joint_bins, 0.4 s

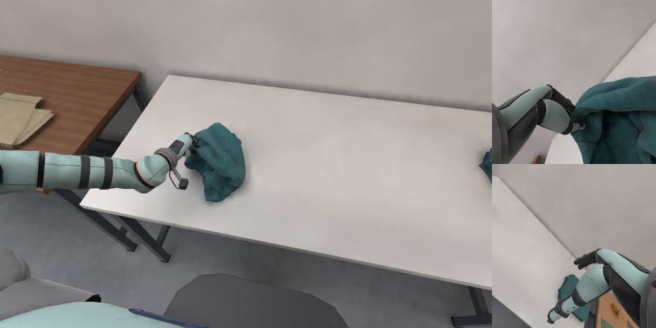R joints -50 100 94 101 142 -114 53, 305 -470 1386, 0 0 -100, 100 0 0, 81, tips 13 -10 103, 18 89 104, 3 90 105. L joints 42 66 -82 101 -31 -47 137, 513 271 925, 56 -12 -82, -80 16 -58, 1, tips 12 -28 105, 18 -41 105, 3 -42 107. Torso joints 363. Base. Head 12 52. Camera 78 15 1486, 58 13 -80, 21 -98 -1

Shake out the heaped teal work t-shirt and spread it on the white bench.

128 128 128 128 128 128 128 255 128 128 128 128 128 128 128 128 128 147 153 131 170 169 115 105 0 128 128 128 128 128 128 128 128 128 128 128 128 128 128 128
